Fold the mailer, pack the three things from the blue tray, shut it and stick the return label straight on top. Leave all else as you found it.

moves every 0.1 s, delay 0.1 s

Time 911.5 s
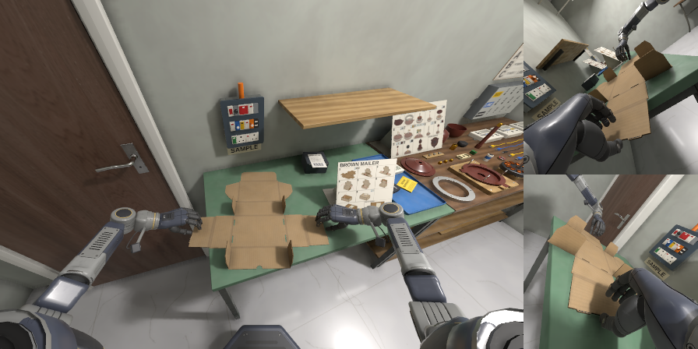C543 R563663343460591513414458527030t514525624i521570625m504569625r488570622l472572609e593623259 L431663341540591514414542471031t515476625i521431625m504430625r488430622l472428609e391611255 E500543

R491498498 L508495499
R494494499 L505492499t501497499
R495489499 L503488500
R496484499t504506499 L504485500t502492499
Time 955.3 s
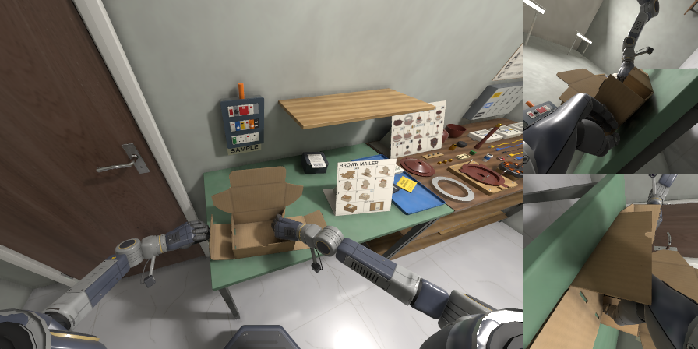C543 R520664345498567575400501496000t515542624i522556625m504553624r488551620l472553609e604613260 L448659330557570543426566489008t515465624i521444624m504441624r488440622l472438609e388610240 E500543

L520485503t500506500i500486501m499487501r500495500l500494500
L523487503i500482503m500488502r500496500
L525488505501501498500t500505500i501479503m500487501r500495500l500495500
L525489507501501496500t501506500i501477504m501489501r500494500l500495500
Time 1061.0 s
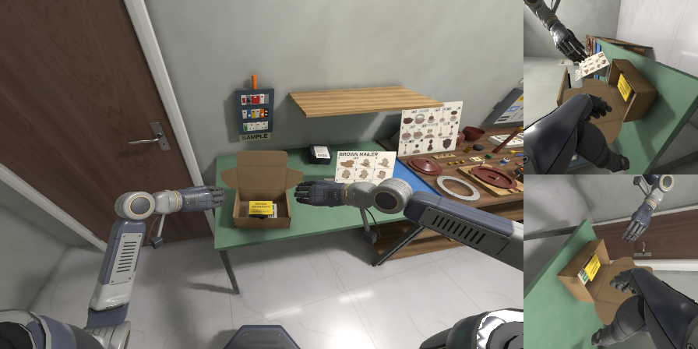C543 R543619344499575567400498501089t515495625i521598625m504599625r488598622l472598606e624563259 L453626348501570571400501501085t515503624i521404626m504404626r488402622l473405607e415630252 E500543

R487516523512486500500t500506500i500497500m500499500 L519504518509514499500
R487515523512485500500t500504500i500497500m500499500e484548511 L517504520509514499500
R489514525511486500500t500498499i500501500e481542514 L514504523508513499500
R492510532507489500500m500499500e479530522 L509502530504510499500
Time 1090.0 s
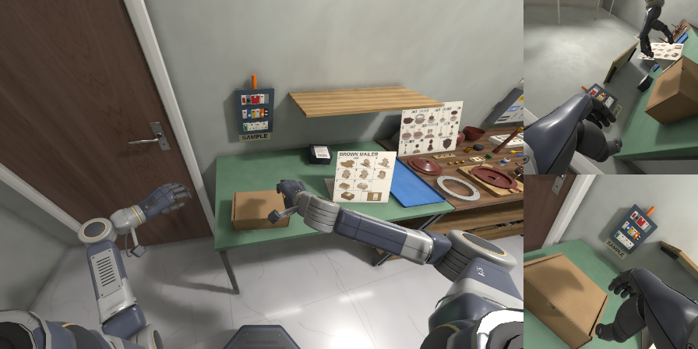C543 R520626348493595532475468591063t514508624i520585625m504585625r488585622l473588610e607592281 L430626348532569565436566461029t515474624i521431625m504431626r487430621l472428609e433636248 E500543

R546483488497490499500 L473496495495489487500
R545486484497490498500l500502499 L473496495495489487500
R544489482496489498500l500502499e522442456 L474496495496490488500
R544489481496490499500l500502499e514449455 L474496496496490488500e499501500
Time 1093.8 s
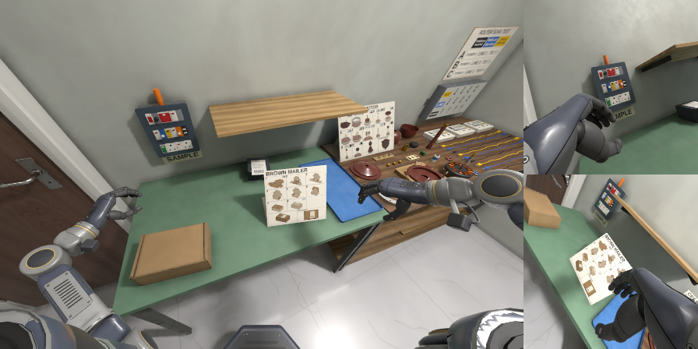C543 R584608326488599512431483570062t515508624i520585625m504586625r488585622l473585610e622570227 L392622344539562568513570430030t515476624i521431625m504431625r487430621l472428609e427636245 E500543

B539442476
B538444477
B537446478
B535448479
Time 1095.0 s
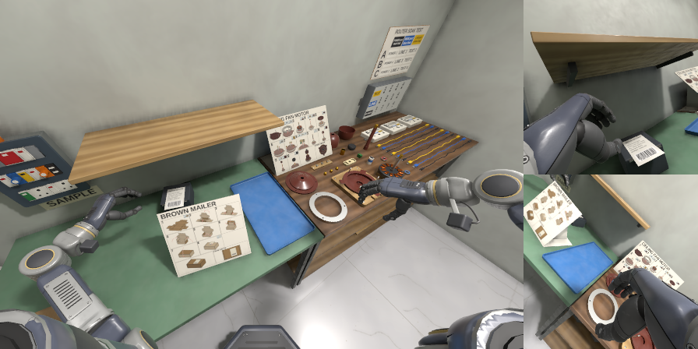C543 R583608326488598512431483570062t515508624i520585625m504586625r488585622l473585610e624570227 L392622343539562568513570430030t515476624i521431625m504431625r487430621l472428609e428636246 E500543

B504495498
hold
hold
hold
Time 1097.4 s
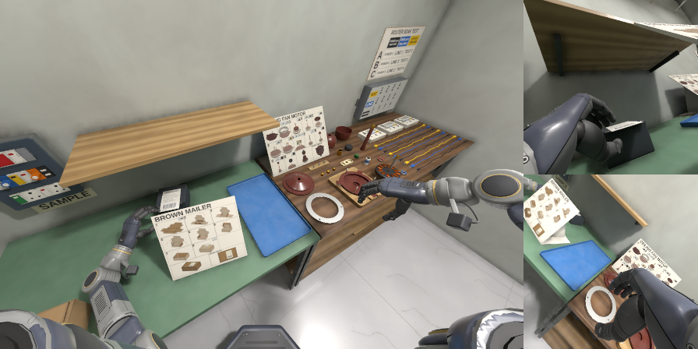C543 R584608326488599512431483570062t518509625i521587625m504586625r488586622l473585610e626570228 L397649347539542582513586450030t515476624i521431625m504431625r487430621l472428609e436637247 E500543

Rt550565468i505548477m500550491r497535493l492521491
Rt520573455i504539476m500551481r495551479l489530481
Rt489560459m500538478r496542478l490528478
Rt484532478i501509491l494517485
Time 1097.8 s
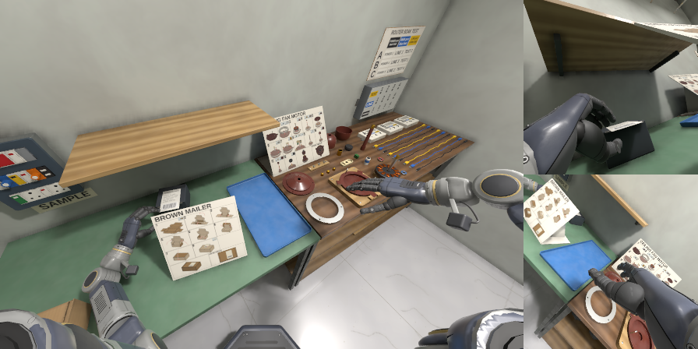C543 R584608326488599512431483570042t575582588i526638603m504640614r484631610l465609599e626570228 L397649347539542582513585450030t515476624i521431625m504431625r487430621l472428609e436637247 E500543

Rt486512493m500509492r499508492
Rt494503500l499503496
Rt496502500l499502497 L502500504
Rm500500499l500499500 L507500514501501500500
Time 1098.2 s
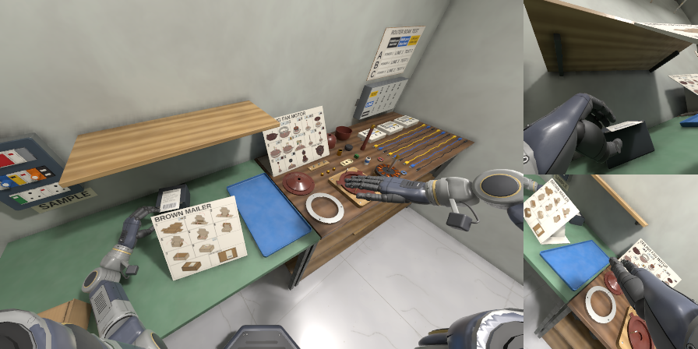C543 R584608326488599512431483570030t557603575i527643597m504654602r482645598l461620589e626570228 L397649347539542582513585450030t515476624i521431625m504431625r487430621l472428609e436637247 E500543

Rm500501499l499503496 L510500518
Rm500500499 L508500514500500500500
Rt501500500 L505499510
L504499509
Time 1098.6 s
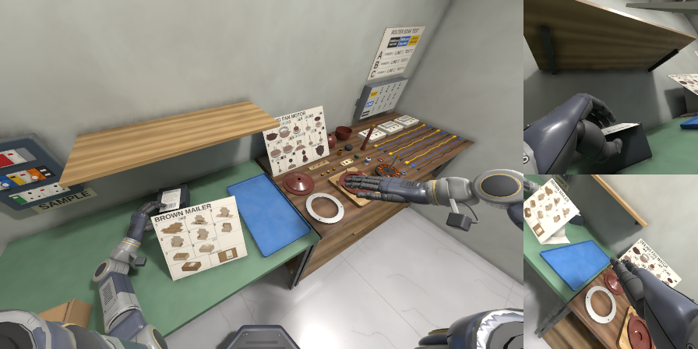C543 R584608326488599512431483570030t555604574i527643597m504654602r482645598l461620589e626570228 L401649354540541582513586450030t515476624i521431625m504431625r487430621l472428609e435637249 E500543

L504500509
L504500509
Rt498501500 L503499506t500496500i500504500m500505500r500504500l500505500
L501499501
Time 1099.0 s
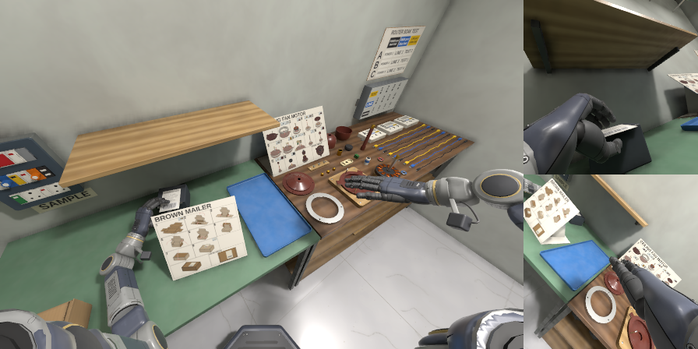C543 R584608326488599512431483570030t557603574i527643597m504653601r482645598l461620589e626570228 L403649358540541582513586450030t515476624i521431625m504431625r487430621l472428609e434637250 E500543

L501499498m500505500r500505500l500505500
Rt501500500 L501499497t500497500i500504500m500505500r500505500l500505500
L500499497t500497500m500505500l500505500
L500499497t500497500i500504500m500505500r500505500l500505500
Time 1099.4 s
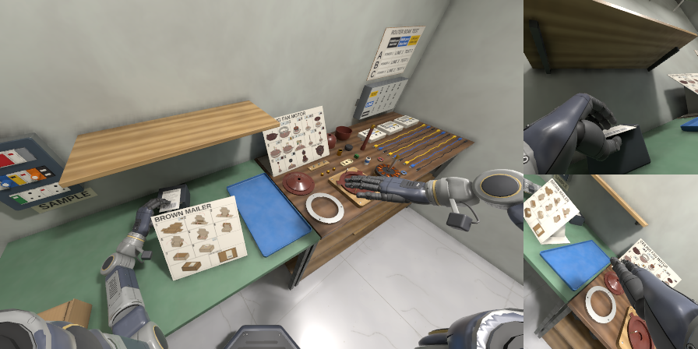C543 R584608326488599512431483570030t556604574i527643597m504653601r482645598l461620589e626570228 L403649358540542582513586450019t515471624i521436625m504438625r487436621l472435609e434637250 E500543

Rt499500500 L500498497t500497500i500504500m500505500r500505500l500505500
Lt500497500i500504500m500505500r500505500l500505500
Rt498501500 L499498498t500496500i500504500m500505500r500505500l500505500
Rt499501500 L500499497t500496500i500504500m500505500r500505500l500505500
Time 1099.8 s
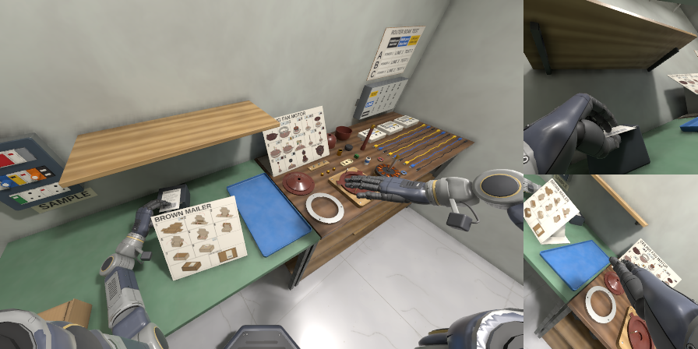C543 R584608326488599512431483570030t557603574i527643597m504653601r482645598l461620589e626570228 L403649357540542582513586450010t515468624i521441625m504444625r487442621l472441609e435637249 E500543

Rt499501500 L500499497t500496500i500504500m500505500r500505500l500505500
Rt499500500 Lt500501500i500504500m500501499r501500500
L500498499i500504500m500500499
Rt497501500 L500493499i500504500r500499499
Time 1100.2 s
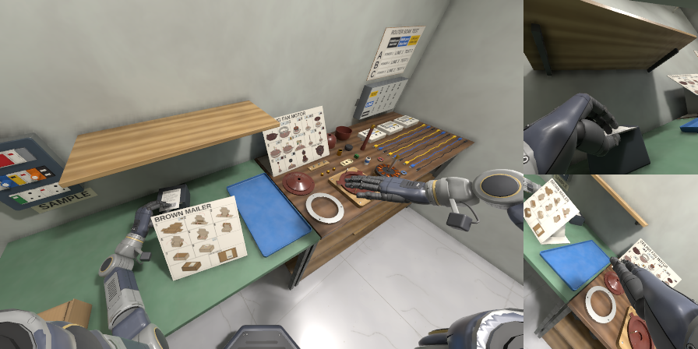C543 R584608326488599512431483570030t556604574i527643597m504653601r482645598l461620588e626570228 L403648357540541582513586450005t515466624i521445625m504447626r487444622l472446609e435637249 E500543

Rt499500500 L500487498t500495499i500500499m500502499r500501499l500501500
Rt501500500 L500482497t501491498i500501499m500503499
Rt503499500 L501475495t500497500i500502500m500503500r500503500
Rt501500500 L501467493t500497501i500502501r500504500
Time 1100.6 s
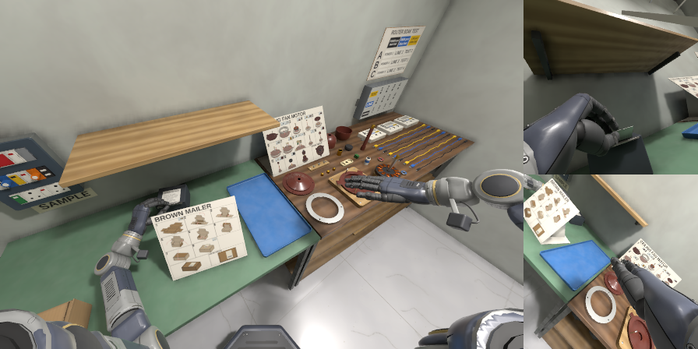C543 R584608326488599512431483570030t556604574i527643597m504653601r482645598l461621588e626570228 L403642356540542582513586450000t515461623i521448624m504449624r488444621l472447609e436637248 E500543

L501465492r500504500
Rt501500500 L502468493t500496500r500503500
L501471493t500498499i500502499
L500472494t500494498i499504499m500501500
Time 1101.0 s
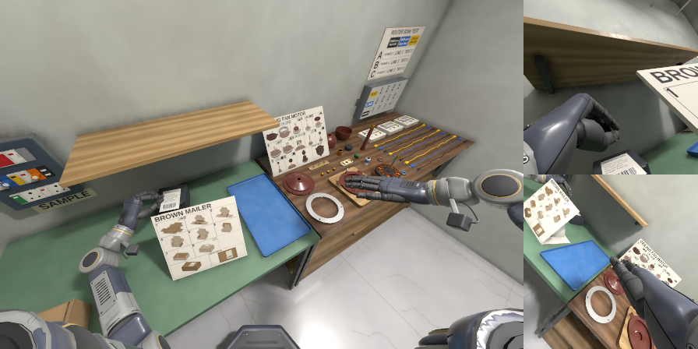C543 R584608326488599512431483570030t557604574i527643597m504653601r482645598l461621588e626570228 L404628353540542582513586450000t515460625i521449626m504450625r488448621l472447609e438638246 E500543

Rt499500500 L500478495t501491497i499506498m500502499
L500489497t501489496i499507497m500503498
Rt498501500 Lt501497499i500503499m500501500
hold
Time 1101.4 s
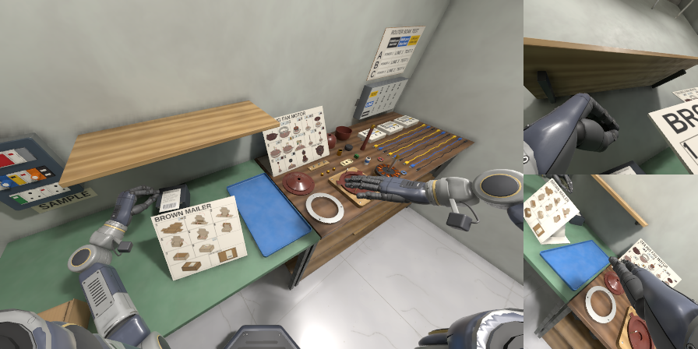C543 R584608326488599512431483570031t558603574i527643597m504653601r482645598l460621588e626570228 L404620352540542582513586450000t515458624i521450625m504451624r488449621l472447609e438638246 E500543

Rt498501500
L496507497t501499500i500501499m500498500r500499500l500498500
Rt501500500 L488521492t500506500i500494500m500490501r500492501l499492501
Rt500499500 L483532489t500514501i501485500m500486501r500488500l500486500
Rt499500500 L483535489t500516500i501483500m500483500r500484500l500486500
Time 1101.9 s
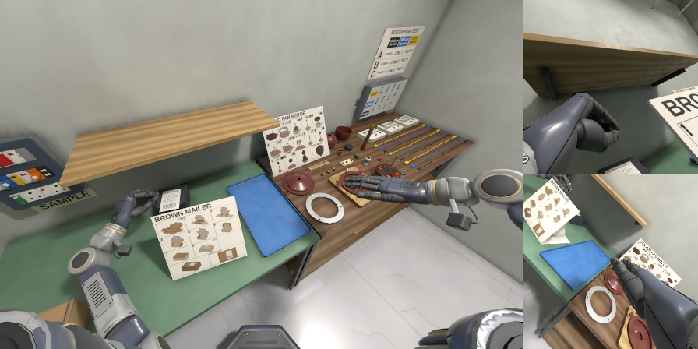C543 R584608326488599512431483570029t555604574i527643597m504653601r482645598l460621588e626570228 L403623351540542582513586450000t515460624i521449626m504450625r488448621l472446609e438638246 E500543

Rt497501500 L487534492i500487500l501492499e494499499
Rt493503500 L492532495r500492500l500493500
Rt499500500 L496530497t500502500r500497500l500496500
Rt501500500 L499529499m500499500
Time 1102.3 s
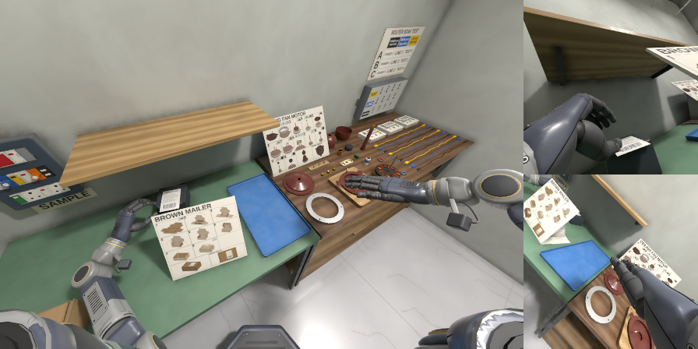C543 R584608326488599512431483570029t554605574i527643597m504653601r482645598l460621588e626570228 L397640347540541582513586450029t515475624i522431626m504432625r488431622l473431609e436637246 E500543

Rt503499500 L503523505
L508511516
L510502520
L507499515
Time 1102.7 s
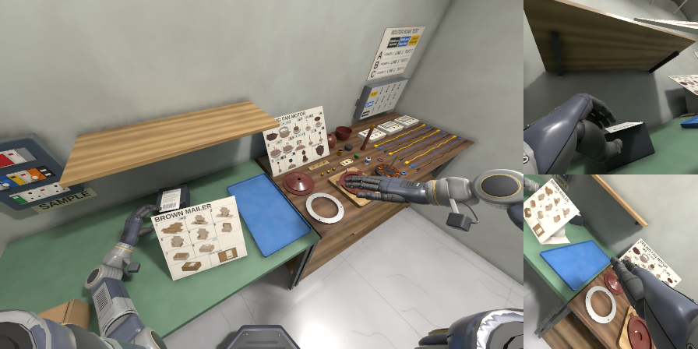C543 R584608326488599512431483570029t555604574i527643597m504653601r482645598l460621588e626570228 L398649350540541582513586451030t515476624i521431626m504431625r488430622l472428609e435637248 E500543

L505499510
L504500509
L504500509500499500500
L504499509
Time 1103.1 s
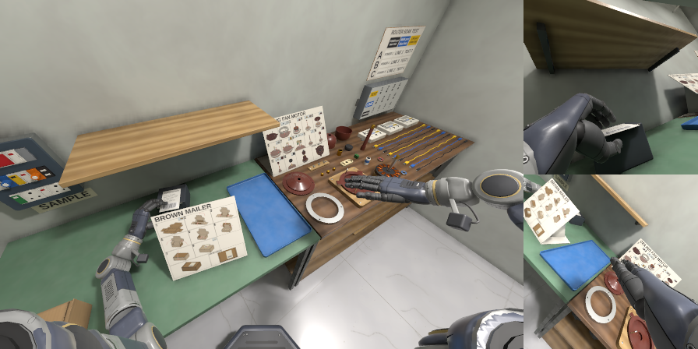C543 R584608326488599512431483570029t555604574i527643597m504653601r482645598l460621588e626570228 L401649356540542582513586450030t515476624i521431626m504431625r488430622l472428609e434636250 E500543

L504499506t500495500i500506500m500505500r500505500l500505500
L502499502
L500498499i500506500m500505500r500505500l500505500
L500498498t500496500i500506500m500505500r500505500l500506500
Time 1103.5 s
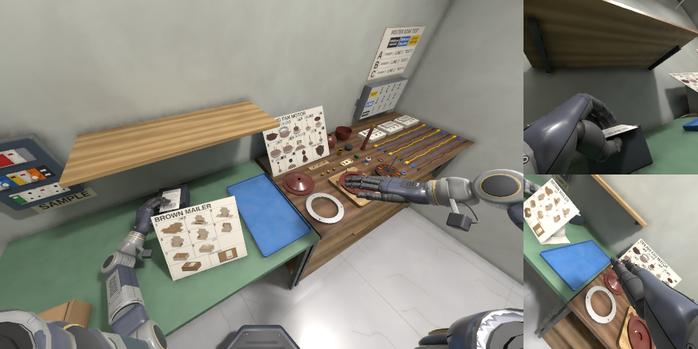C543 R584608326488599512431483570029t555604574i527643597m504653601r482645598l460621588e626570228 L402649359539542582513586450026t515474624i521434626m504433625r488432622l472431610e434636251 E500543

L500498498t500496500i500506500m500505500r500505500l500506500
L500498498i500506500m500505500r500505500l500506500
Lt500496500i500506500m500505500r500505500l500506500
L500498498t500496500i500506500m500505500r500505500l500506500
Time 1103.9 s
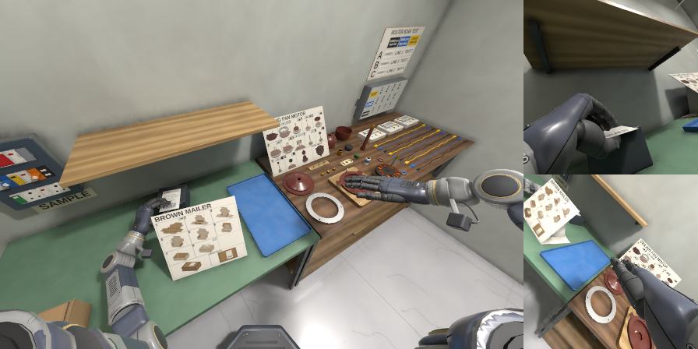C543 R584608326488599512431483570029t555604574i527643597m504653601r482645598l460621588e626570228 L403648359539542582513586450013t515468624i521442626m504440625r488440622l472439610e434637250 E500543

Lt500496500i500506499m500505500r500505500l500506500
L499498498t500496500m500505500r500505500l500505500
L499498498t500496500m500505500r500505500
L500498498t500496500r500501500
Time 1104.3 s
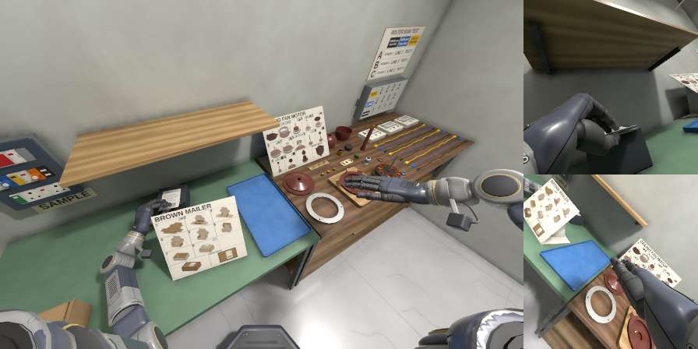C543 R584608326488599512431483570029t555604574i527643597m504653601r482645598l460621588e626570228 L403648358539542582513586450002t515464624i521449625m504446626r487445622l472446610e434637250 E500543

L500499498t500495500m500501499
L500499498t500494500
Lt501495498i499501499m500503498r500502499l500504500
Lt502489496i499506498m501506498
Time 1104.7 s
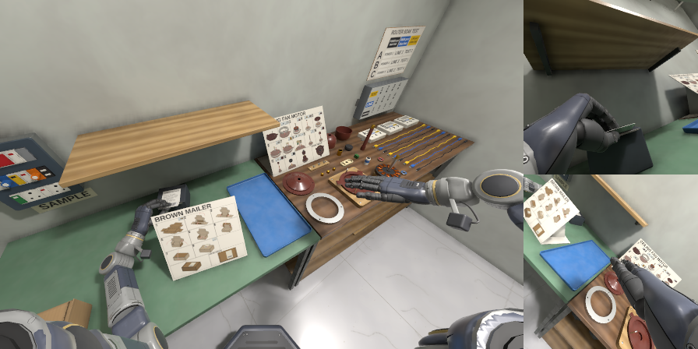C543 R584608326488599512431483570029t555604574i527643597m504653601r482645598l460621588e626570228 L403647358539542582513586450000t515462625i521448625m504447626r487446622l472447610e435637250 E500543

L500499499t502484493i499510496m501507497r501503499
Lt502483493
Lm500507497
hold
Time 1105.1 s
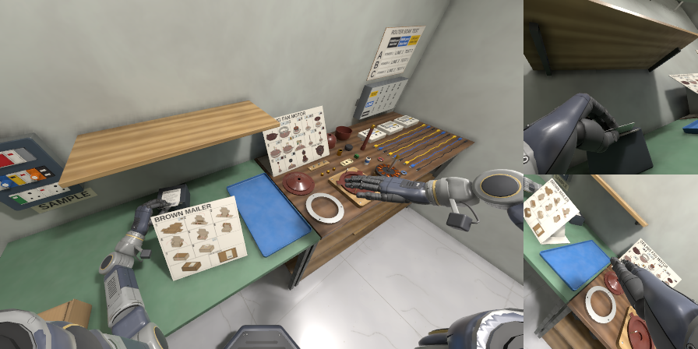C543 R584608326488599512431483570029t555604574i527643597m504653601r482645598l460621588e626570228 L403647358539542582513586450000t515460624i521449625m504448626r488447622l472451610e435637249 E500543

hold
L500497499
L499494500
L499493500t503485494
L499492501
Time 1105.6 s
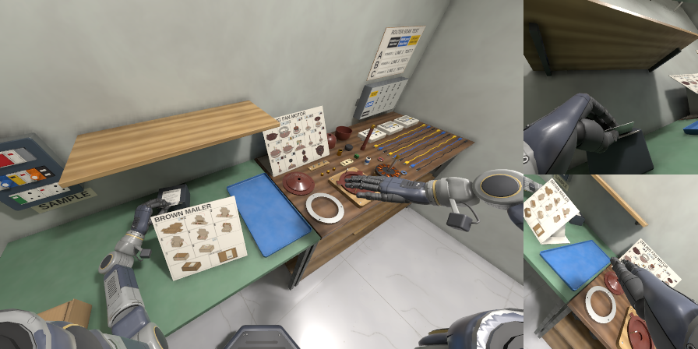C543 R584608326488599512431483570029t555604574i527643597m504653601r482645598l460621588e626570228 L403646358539542582513586450000t515460624i521449625m504449626r488448621l472451610e435637249 E500543

L499491502
L499489503
L498488504
L498488504
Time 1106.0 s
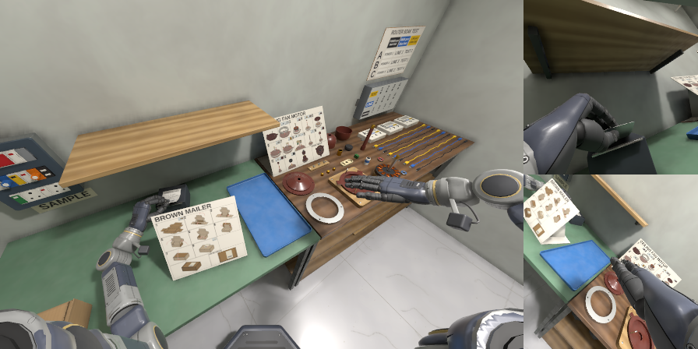C543 R584608326488599512431483570029t555604574i527643597m504653601r482645598l460621588e626570228 L402643359539542582513586450000t515460624i521449625m504449625r488449621l472451610e434637250 E500543

L499487503
L499487503
L499486503
L499485502
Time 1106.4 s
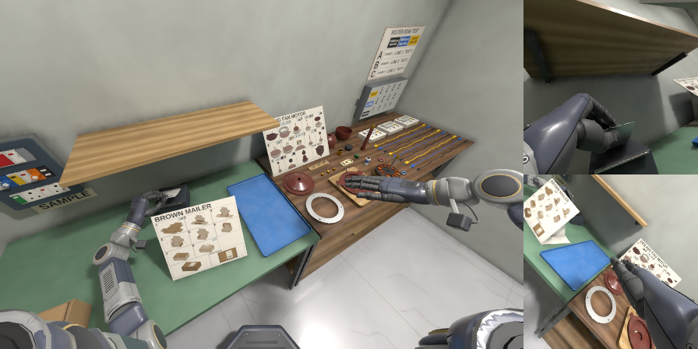C543 R584608326488599512431483570029t555604574i527643597m504653601r482645598l460621588e626570228 L402637361539542582513586450000t515460624i521449625m504449625r488449621l472451610e433636251 E500543

L499483500
L499480498
L501478494
L502478489t501485494i499510496m501505498r500501499
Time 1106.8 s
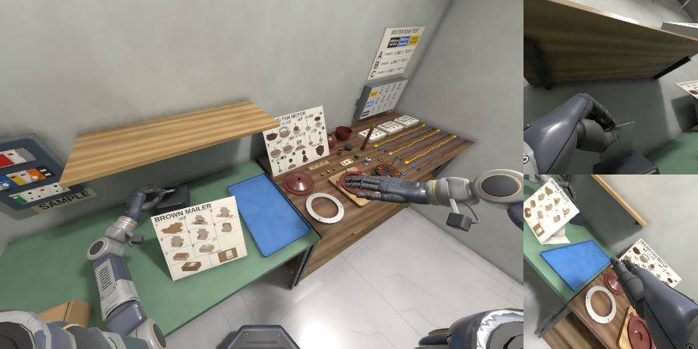C543 R584608326488599512431483570029t555604574i527643597m504653601r482645598l460621588e626570228 L402630362539542582513586450000t515460624i521449625m504449625r488449621l472451610e433636251 E500543

L503480485
L503484484
L502491489
L501497496
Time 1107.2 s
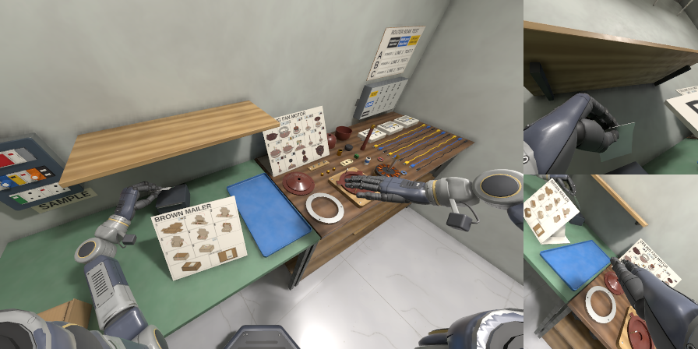C543 R584608326488599512431483570029t555604574i527643597m504653601r482645598l460621588e626570228 L403621357539542582513586450000t515460624i522450625m504449626r488449620l472451610e435637248 E500543

hold
hold
hold
hold
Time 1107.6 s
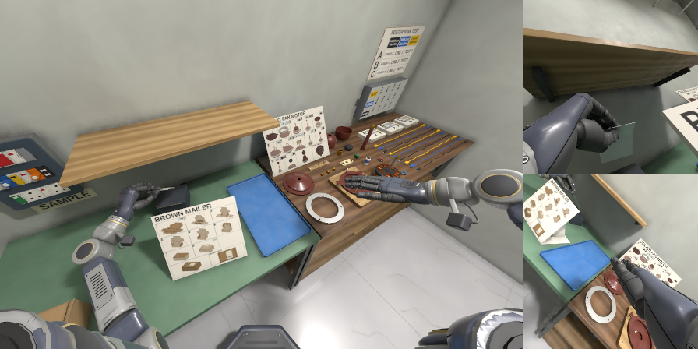C543 R584608326488599512431483570029t555604574i527643597m504653601r482645598l460621588e626570228 L403621356539542582513586450000t515460624i522450625m504449626r488450620l472451610e436637248 E500543

B499501503
B496505513
B491509526
B486514539
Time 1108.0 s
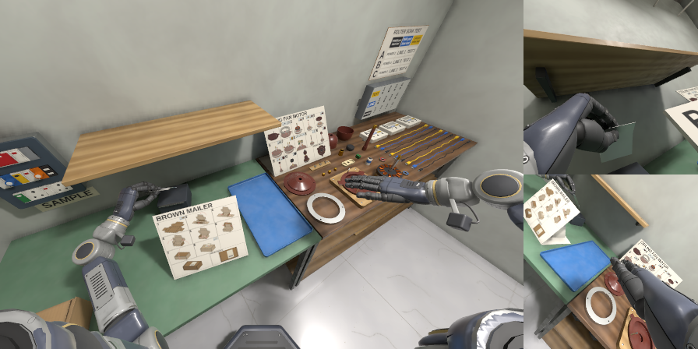C543 R584608326488598512431483570029t555604574i527643597m504653601r482645598l460621588e625570229 L403621356539542582513586450000t515460624i522450625m504449626r488450620l472451610e435637247 E500543

B482518551
B479522560
B477523567
B475525572
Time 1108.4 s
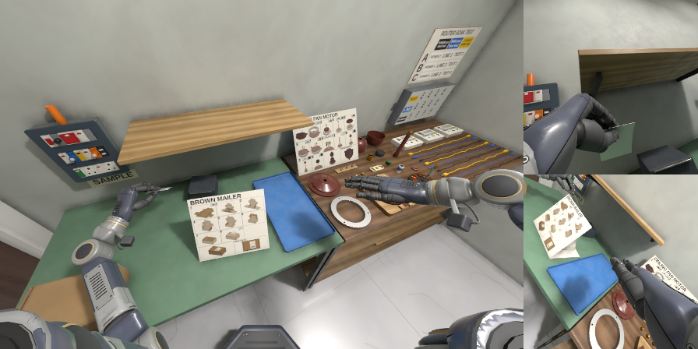C543 R583608326488598513431483570029t555604574i527643597m504653601r482645598l460621588e625570228 L403621356539542582513586450000t515460624i522450625m504449626r488450620l472451610e436637247 E500543

B474525574
L500499498 B475525572
B476523569
B478522563
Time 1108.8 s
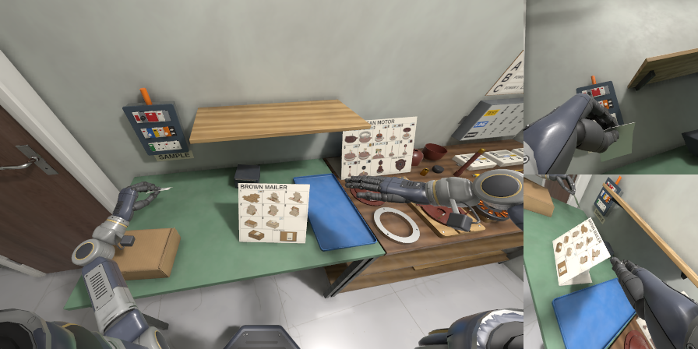C543 R584608326488599512431483570029t555604574i527643597m504653601r482645598l460621588e626570228 L404621356539541582513586450000t515460624i522450625m504449626r488450620l472451610e436637248 E500543

Lt502485494r500499500 B481519554
B486515543
B490510531
B494506517
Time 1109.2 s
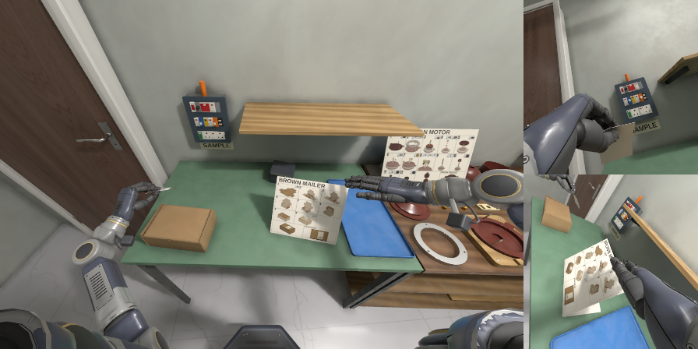C543 R584608326488599512431483570029t555604574i527643597m504653601r482645597l460621588e627570229 L404621356539541582513586450000t515460624i522450625m504449626r488449620l472451610e437637248 E500543

Rl500499500
hold
hold
Rl499504495
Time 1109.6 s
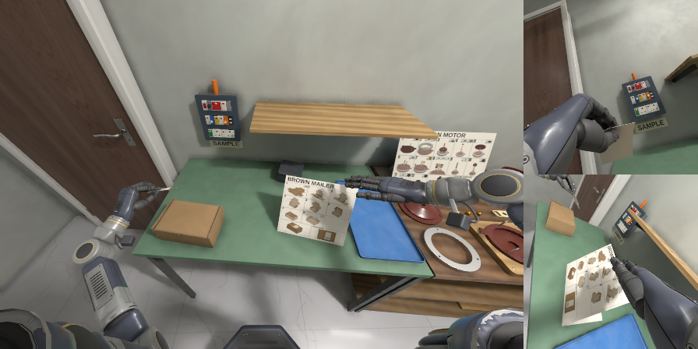C543 R584608326488599512431483570029t555604574i527643597m504653601r482645597l461620589e626570229 L404621356539541582513586450000t515460624i522450625m504449626r488449620l472451610e436637248 E500543

hold
hold
hold
hold
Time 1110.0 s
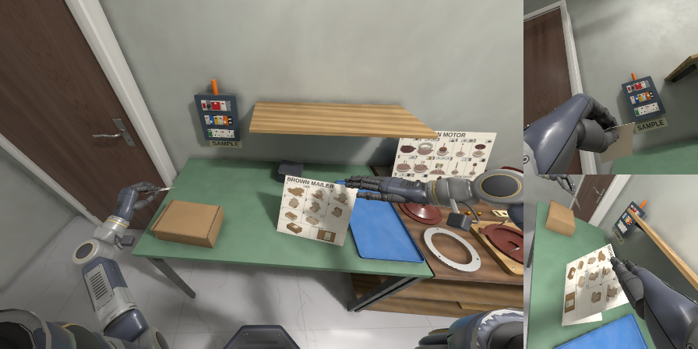C543 R584608326488599513431483570029t555604574i527643597m504653601r482645597l460620589e626570228 L403621356539542582513586450000t515460624i522450625m504449626r488449620l472451610e436637248 E500543

R479504504501497498500 L511501493503506500500t502486495i498510495r500499500
R457509509502494497500e503496525 L523502487506512499500
R448511510503493497500e502495532 L526503485507515499500
R449511510503493496500e501495535 L526503485506515499500
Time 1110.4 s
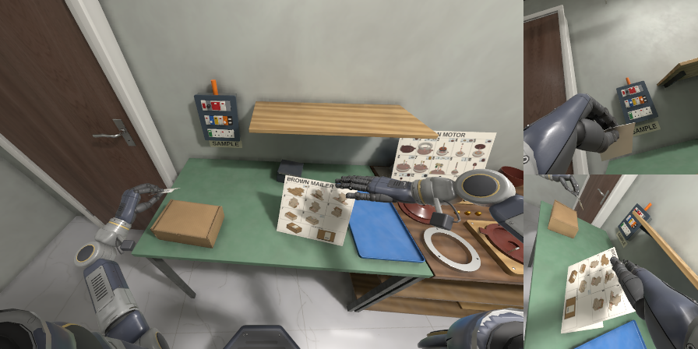C543 R575610328490599513427483567029t555604574i527643597m504653601r482645597l460620588e626569234 L408621353546538580509588453000t515460624i522450625m504449626r488448620l472451610e437637247 E500543

R449511510503493496500e499494540 L526503485506515499500
R450510510503493497500e495492545 L526504485506515499500
R450510510503493497500e492491547 L522509488506512499500e498500501
R450511510503492497500e488492549 L515515491504509499500e499500501
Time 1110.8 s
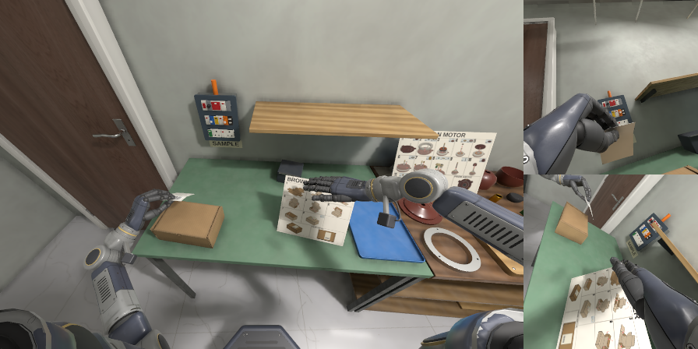C543 R553615333494599516420486558029t555604574i527643597m504653601r482645597l460620588e626566251 L421622346564530571501592460000t515460624i522450625m504449626r488448620l472451610e438638246 E500543

R450511510503492497500 L507517493
R451510510503493497500 L501516494
R451510510503493497500e475498549 L499516494499501500500
R451511510503493497500e470498548 L499515493498501500500
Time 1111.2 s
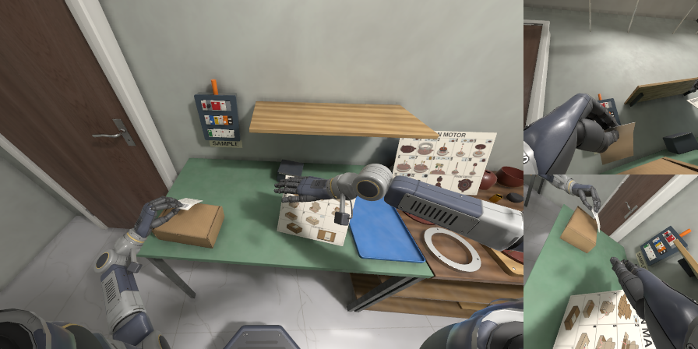C543 R532620338497598519413488548029t555604574i527643597m504653601r482645597l460620588e619563272 L425629343569527567499593464000t515460624i522450625m504449626r488448620l472451610e438638246 E500543

R450511510503493496500 L499514493497500501500
R450511510503493496500 L499512492497500501500
R451510510503493497500e459507538 L498511492497500500500
R452510510503493497500e457506534 L499511492497500500500
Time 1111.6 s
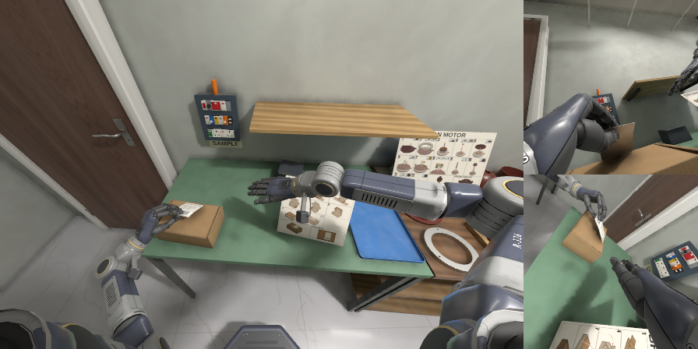C543 R510626344500598522408492538029t555604574i527643597m504653601r482645597l460620588e604564293 L425635340569530565498592460000t515460624i522450625m504449626r488448620l472451610e439638245 E500543

R452511510503493497500e456506530 L499510494497500500500
R451512510503493497500e455506526 L499508496496500501500
R451511510503493497500e453507522 L500506496496501501500
R452510510503493497500e451509518 L500505496497501500500
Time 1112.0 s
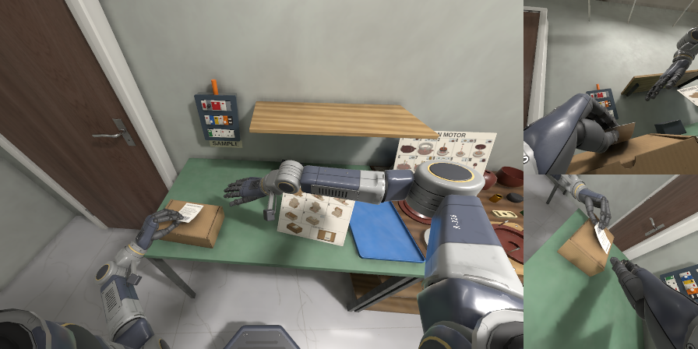C543 R489630349503597526404496528029t555604574i527643597m504653601r482645597l460620588e585565307 L424640338569534564498590455000t515460624i522450625m504449626r488448620l472451610e440638244 E500543

R452510510503493497500e450508514 L500504498498500500500
R455510509503494498500e452508510
R473505506502496499500e472507504 L501499499
R492501502
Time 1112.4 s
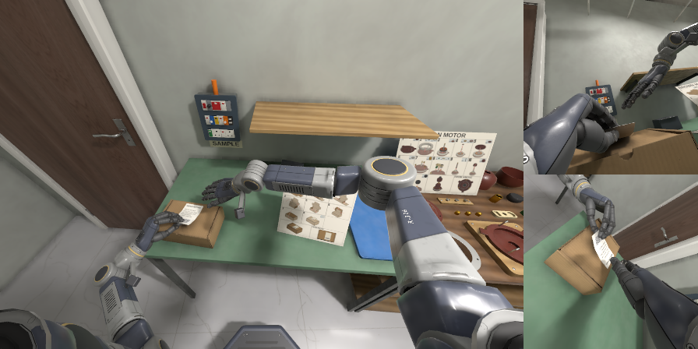C543 R468636354505595530402500518029t555604574i527643597m504653601r482645597l460620588e563569313 L424642337569536562497588453000t515460624i522450625m504449626r488448620l472451610e441638244 E500543

hold
hold
R502499499
hold
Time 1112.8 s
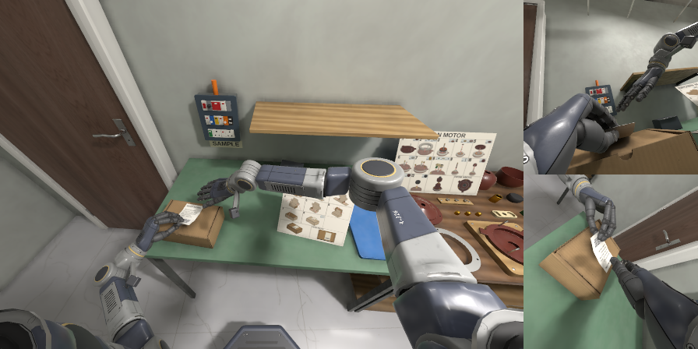C543 R465636354505595530401500516029t555604574i527643597m504653601r482645597l460620588e561570313 L424642337569536562497588453000t515460624i522450625m504449626r488448620l472451610e440638244 E500543

R493507497
R479522494
R475531493
R482532494e478516498
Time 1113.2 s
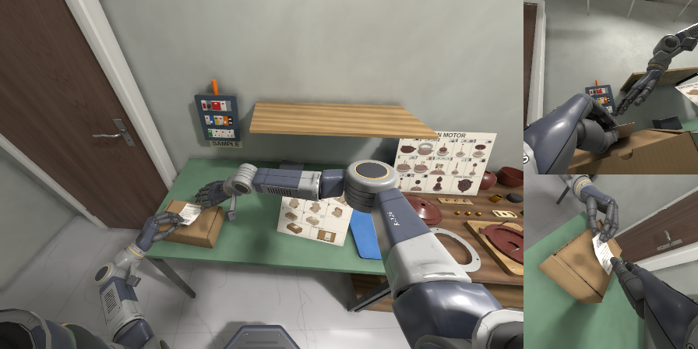C543 R461641354505595530401500517029t555604574i527643597m504653601r482645597l460620588e557573313 L424642337569536562497588453000t515460624i522450625m504449626r488448620l472451610e440638244 E500543

R491526496501499500500
R498519498
R501516499 L502498499t501493498i499505498m500503498
R501520499m500499501 L501497500t501500500i500500501m500501500
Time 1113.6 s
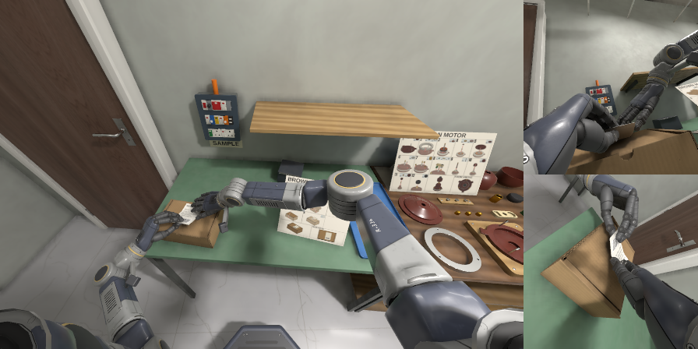C543 R456652352505595531401500516030t555604574i526644596m504653601r482645597l460620588e550578313 L425642337569536562497588453000t515460624i522450625m504449626r488448620l472451610e441638244 E500543

R502521499m501499502 L501497501t500501500i500498500m500498500r500498500l500498500
R502517499i503496505m502499502 L501498501t501503500i500496500m500497500r500497500l500497500
R502513499i504496506m503498504 L500498501t501504500i500495500m500495500r500495500l499495500
Ri504495507m504496506 L499497502t501508500i500491500m500490500r500491501l499487501
